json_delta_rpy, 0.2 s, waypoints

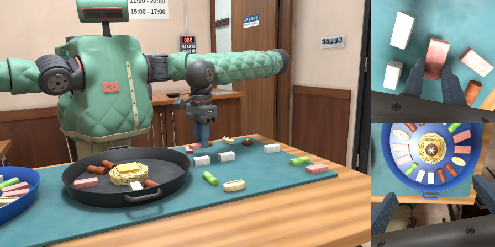R 535 -569 291, 0 0 -100, 0 -100 0, 110. L 648 39 58, 0 0 -100, -99 14 0, 24. Base. Camera 1332 -498 313, -80 56 -22, 58 81 -5

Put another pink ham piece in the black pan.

{"right": {"position": {"x": -0.3, "y": 0.0, "z": 0.2}}, "left": {"position": {"x": -0.8, "y": -14.9, "z": 25.9}, "rotation": {"roll": 0.1, "pitch": 0.0, "yaw": 1.5}, "grip": 0.20}}
